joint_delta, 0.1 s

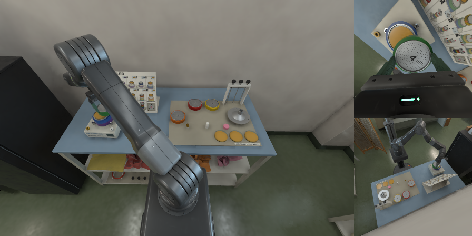R joints -50 58 56 0 66 -5, 528 454 964, 0 0 -100, 82 -58 0, 96. Torso joints 533. Base. Head 1 49. Camera -90 4 1571, 65 1 -76, 2 -100 0

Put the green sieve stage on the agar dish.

R475539433501526524492 E499500
